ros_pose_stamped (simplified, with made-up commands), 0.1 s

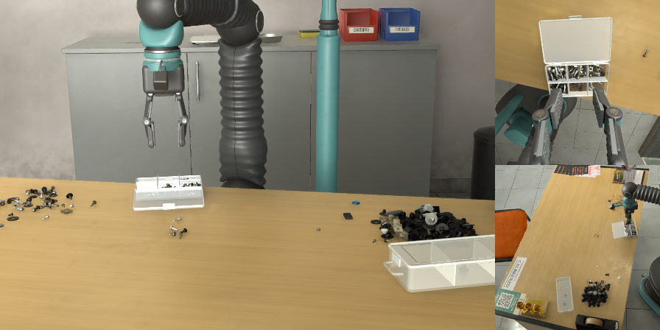R 387 190 860, 0 0 -100, 83 -56 0, 40. Camera 1091 1269 1175, -61 -74 -28, -77 64 -2
pose: {position: {x: 0.3869, y: 0.1902, z: 0.8598}, orientation: {x: 0.882, y: 0.471, z: -0.001, w: 0.001}}
gripper: {position: 0.0400}

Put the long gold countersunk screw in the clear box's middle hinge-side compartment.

finished: true
